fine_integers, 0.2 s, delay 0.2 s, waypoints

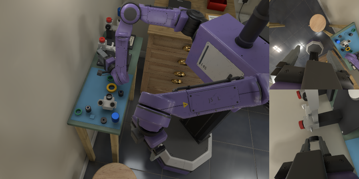R 430 -521 126, 10 -99 -1, 4 1 -100, 33. L 576 113 405, 0 0 -100, 0 -100 0, 94. Camera 749 259 1012, -34 -44 -83, -85 53 6
42994,-52068,12642,-696,21619,-21409,3263,57584,11325,40491,-31412,-3,2,9400

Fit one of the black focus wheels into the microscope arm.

42414,-53087,12805,-1265,21562,-21561,2264,57593,11253,40491,-31411,-216,0,9400
